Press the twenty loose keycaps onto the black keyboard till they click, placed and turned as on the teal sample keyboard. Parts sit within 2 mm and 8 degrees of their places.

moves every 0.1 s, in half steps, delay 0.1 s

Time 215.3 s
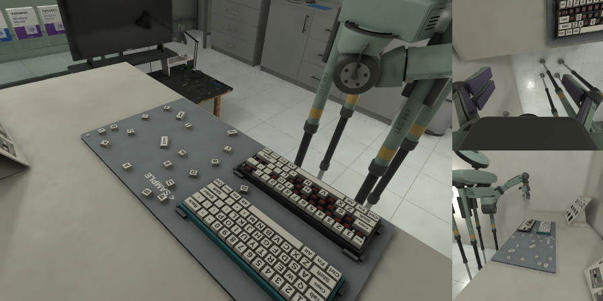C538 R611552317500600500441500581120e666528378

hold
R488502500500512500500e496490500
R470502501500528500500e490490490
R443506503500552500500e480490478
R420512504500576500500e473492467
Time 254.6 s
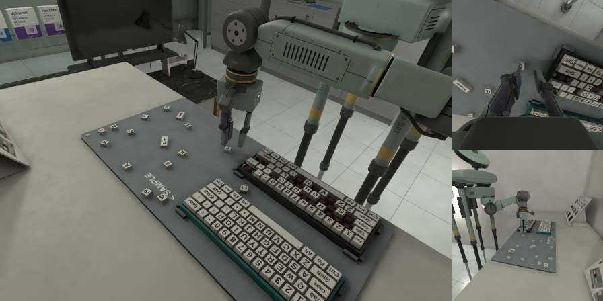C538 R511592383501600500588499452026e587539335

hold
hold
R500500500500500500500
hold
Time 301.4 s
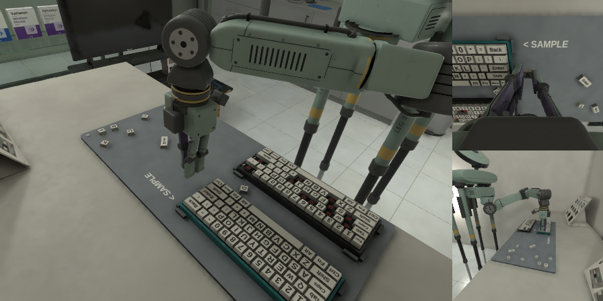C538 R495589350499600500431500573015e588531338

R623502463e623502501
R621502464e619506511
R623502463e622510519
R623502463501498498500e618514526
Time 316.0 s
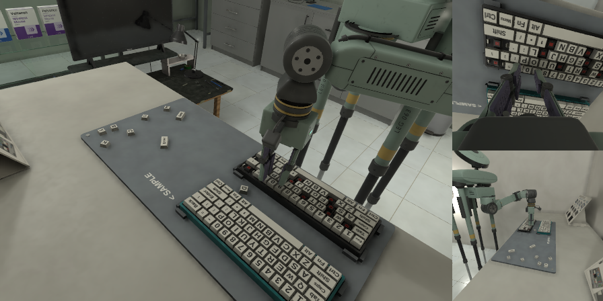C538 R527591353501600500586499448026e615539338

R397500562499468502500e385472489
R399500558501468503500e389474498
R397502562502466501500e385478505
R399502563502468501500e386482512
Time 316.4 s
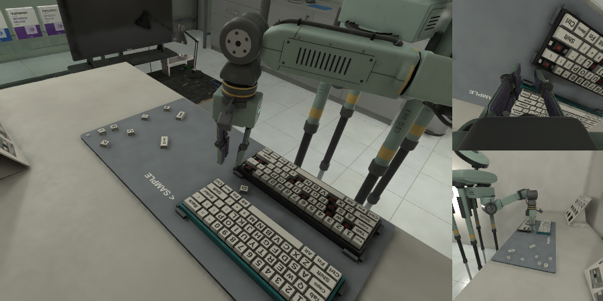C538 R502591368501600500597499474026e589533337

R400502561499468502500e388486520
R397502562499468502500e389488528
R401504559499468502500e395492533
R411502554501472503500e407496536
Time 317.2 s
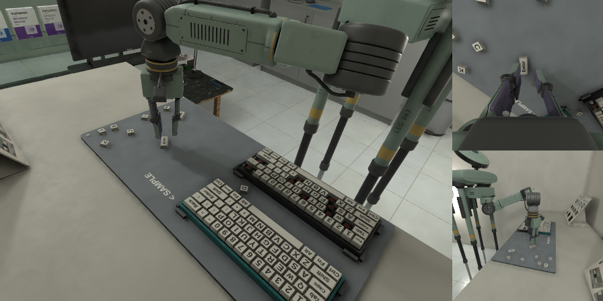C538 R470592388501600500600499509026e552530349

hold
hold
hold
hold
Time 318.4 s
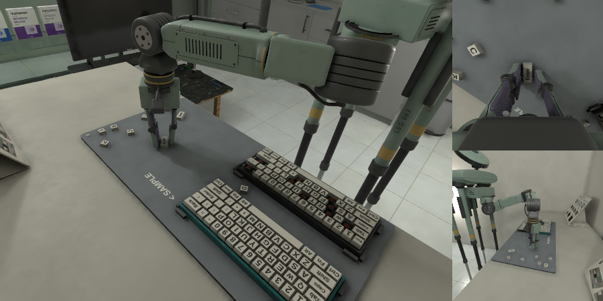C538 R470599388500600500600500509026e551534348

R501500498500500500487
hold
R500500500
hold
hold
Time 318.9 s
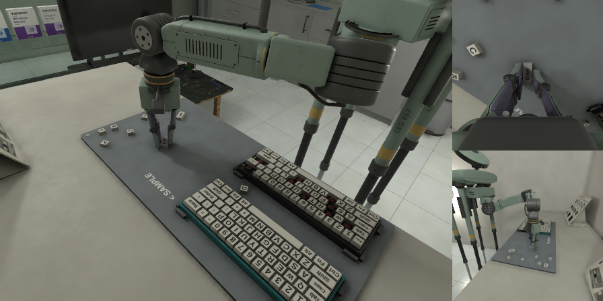C538 R470599388500600500600500509015e551534348

hold
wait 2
R503478499500498500500e505482503
R511458497500496500500e513476501
R535454490500488500500e534494484
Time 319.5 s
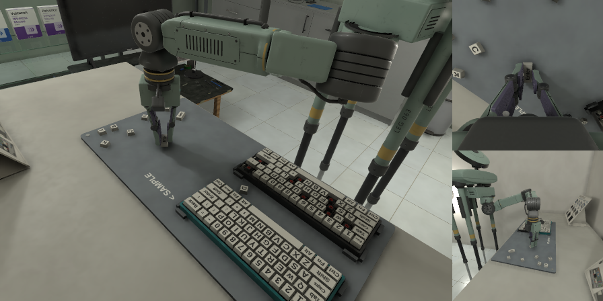C538 R471593387500600500599500512015e552531348

R562464479500480500500e558504470
R588478469500472500500e586494465
R606490465501466498500e605486467
R613498464501462498500e616484473
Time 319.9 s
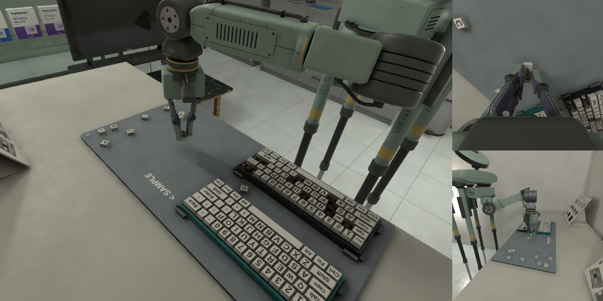C538 R491589381499600500594501533015e569530341

R617502462501460498500e618510472
R617502462501462498500e619530475
R614504463501462498500
R603504468501466498500
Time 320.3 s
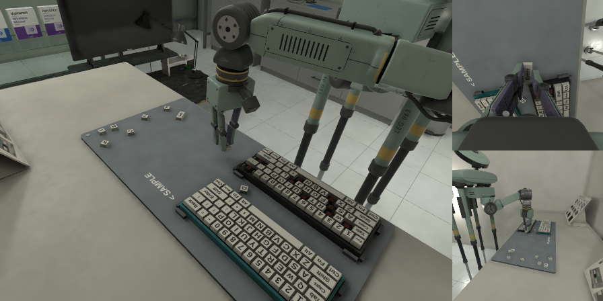C538 R513589373499600500583501556015e596533337

R585504474501472498500
R563504482501480498500
R543504487499486497500e547496510
R522502494e521490507
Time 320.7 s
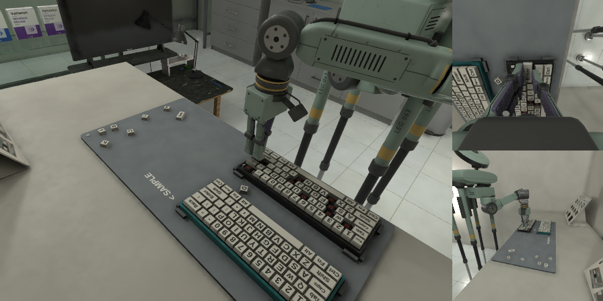C538 R528590369499600500573501569015e613535338

R506500497501498498500
R500500500501500498500
hold
hold
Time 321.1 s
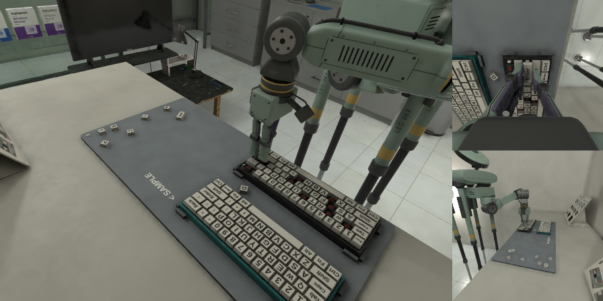C538 R528590369500600500572500569015e613534339

hold
R499508497
R500514496
R501514498
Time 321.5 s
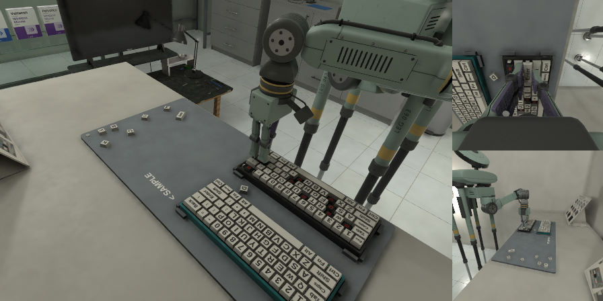C538 R528592368500600500572500569015e613535338

R500512500
R500508500
R500504500500500500506
hold
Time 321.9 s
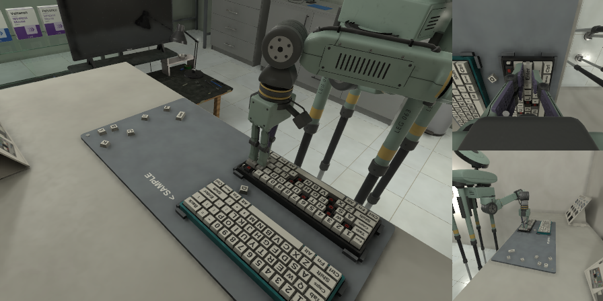C538 R528593368500600500572500569019e613536338

hold
hold
hold
R500494500
R499490502500500500479
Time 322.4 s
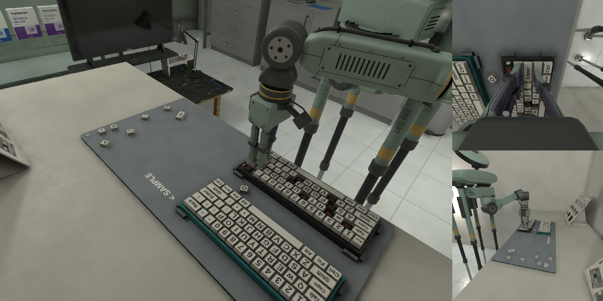C538 R528593368500600500572500569021e613536338

hold
hold
hold
hold
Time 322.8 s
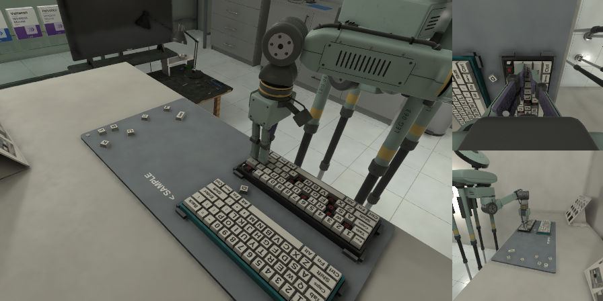C538 R528592369500600500572500569001e613535338

hold
hold
R500508500
R500518500
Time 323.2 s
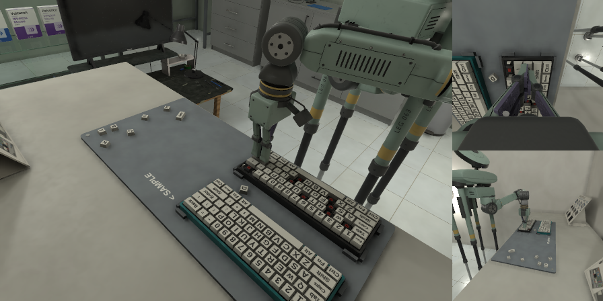C538 R528593369500600500572500569000e613536338

R500522500
R500520500
R500524500
R500528500
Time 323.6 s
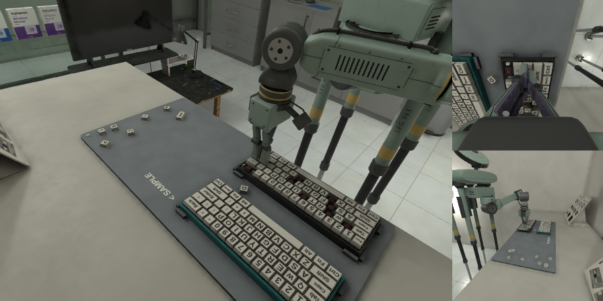C538 R528594369499600499572501569000e613537338

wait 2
R500508500e502496501
R496488503501502498520e496488503
R481480517500510500500e476488498
R466482536500520500500e451488493
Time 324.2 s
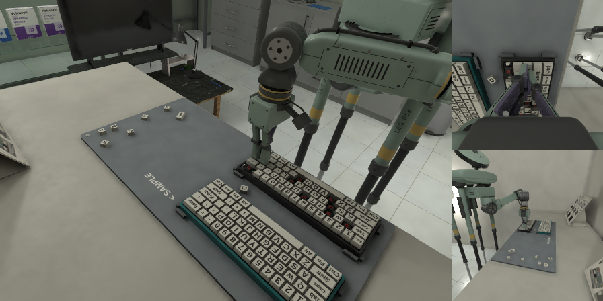C538 R527592370500600500574500567003e611535338

R444490556500532500500e415488492
R426496571500540500500e389492494
R416500582500546500500e372496500
R413500587500550500500e366498511
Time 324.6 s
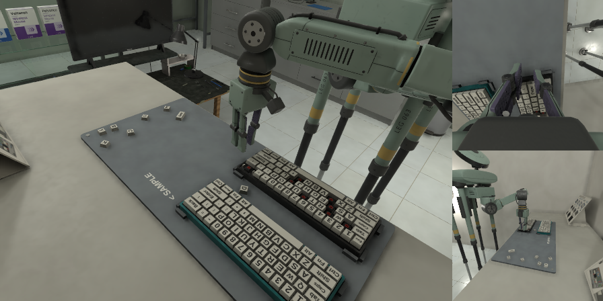C538 R512591385501600500590500543026e588533337

R411502590502550501500e367500522
R409502589502550501500e371506531
R411502586501550503500e377508541
R413504587501548503500e384510548
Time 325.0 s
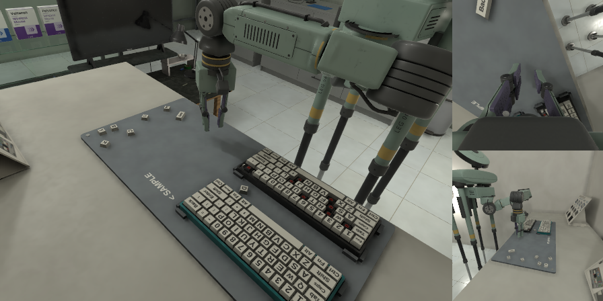C538 R495591402501600500599499511026e559534344

R422504578501544503500e401510551
R435504564499536502500e422510546
R452502546499526502500e443510537
R468502528502518501500e467506523
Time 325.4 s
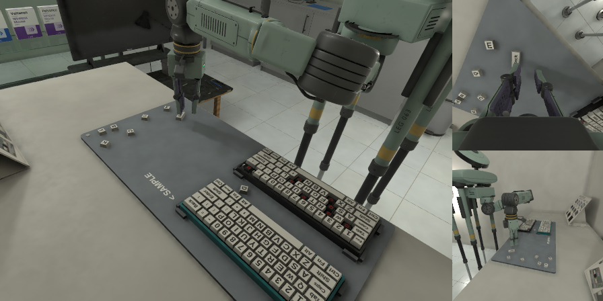C538 R478592418501600499598499479026e541536354

R483502514e485504510
hold
R500500500
hold
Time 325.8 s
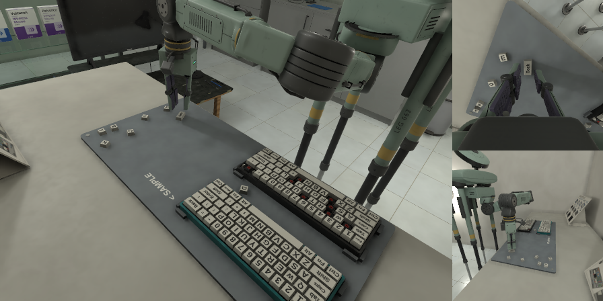C538 R476592420500600500597500475026e539536356

hold
R502516501
R502530501500502500500
R502532501
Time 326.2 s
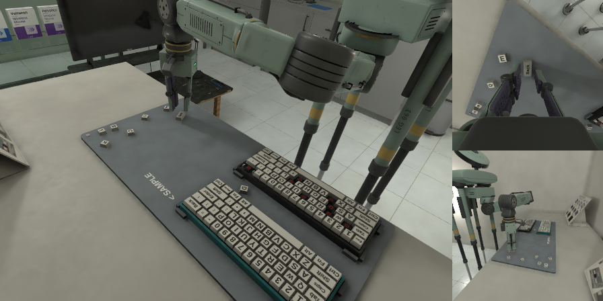C538 R476596420500600500597500475026e539538355

R502524501
R500516500
R500508500
R500504500
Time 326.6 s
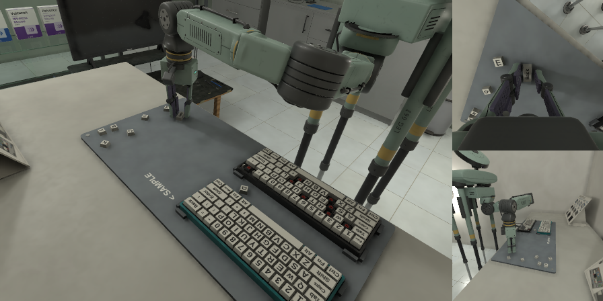C538 R477599420500600500597500475026e539540355

hold
hold
R499500502500500500487
hold
R500500500
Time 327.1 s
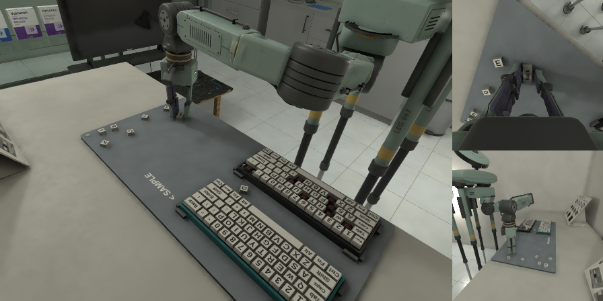C538 R476599421500600500597500475020e538540355

hold
hold
hold
R504478497500498500500
R508458490500494500500e513474498
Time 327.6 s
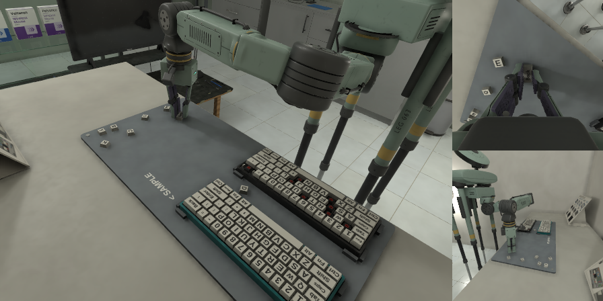C538 R477599421500600500597500475015e539539355

R521454470500486500500e534468484
R537464450500476500500e553476470
R556478428500464500500e581484453
R565490415500456500500e597490449
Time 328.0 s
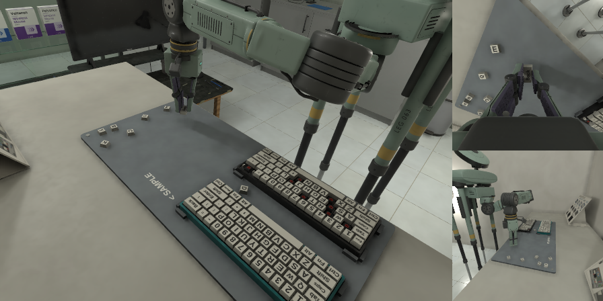C538 R483590413500600500599500488015e550534348

R573498405500452500500e609494451
R574500404501452498500e613498457
R573502405499452497500e612498466
R573502405499452497500e614498476
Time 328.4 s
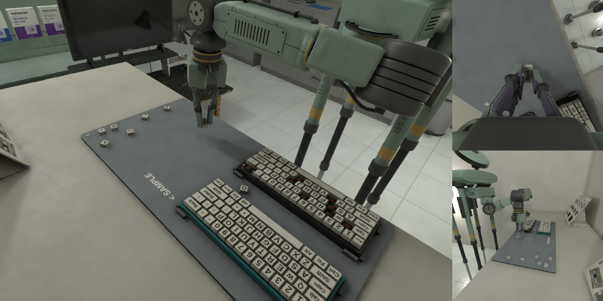C538 R500589390499600500596500528015e575533339

R573502405498452499500e616500484
R569502408500454500500e612502491
R562504420501460498500e594502499
R554504432499466497500e578502504
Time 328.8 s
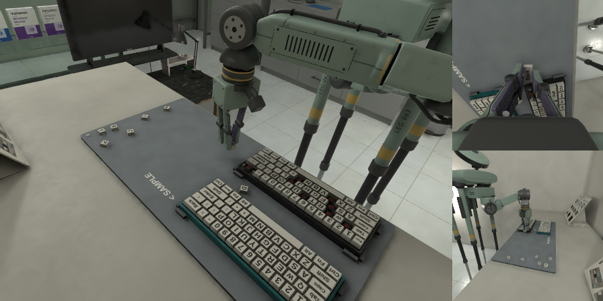C538 R514590372499600500583500556015e600534337

R536504451498476499500e552500506
R524502465498484499500
R511500483500492500500
hold
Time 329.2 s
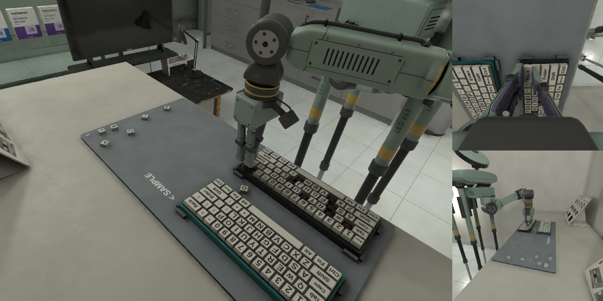C538 R521590363500600500572500569015e608534338

R500500500499500497500
hold
R499500502500500500500
hold
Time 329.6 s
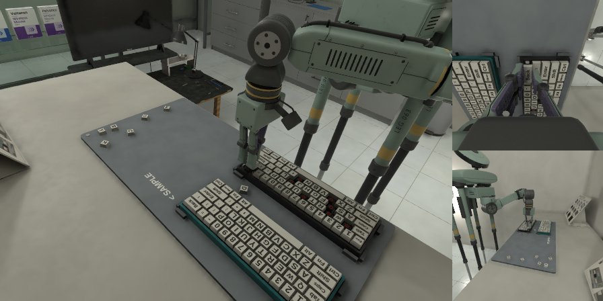C538 R521590363501600500572500569015e608534338

R500500500
hold
R500502500
R500506500
R499512502
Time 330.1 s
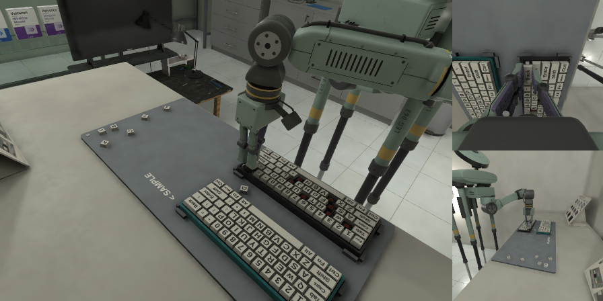C538 R521591363500600500572500569015e608534337

R499514502
R500512500
R500508500
R500504500500500500505
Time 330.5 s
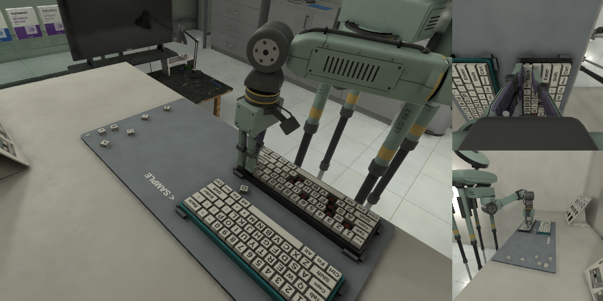C538 R521594363500600500572500569015e608536337

hold
hold
hold
hold
R500494500
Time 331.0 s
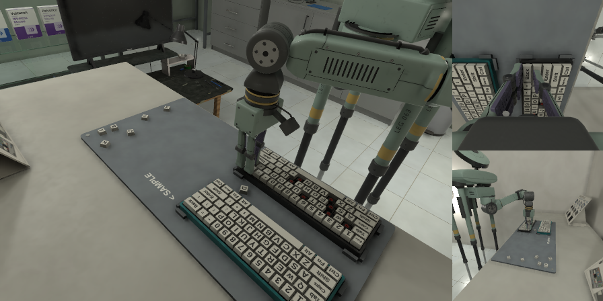C538 R521594363500600500572500569020e608536337

R501490498500500500480
R501492498
hold
hold
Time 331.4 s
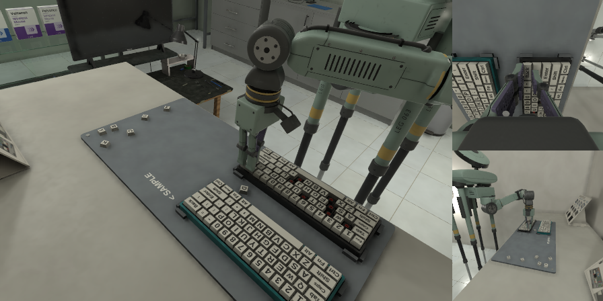C538 R521592363500600500572500569007e608535337

hold
hold
R500502500
R500510500
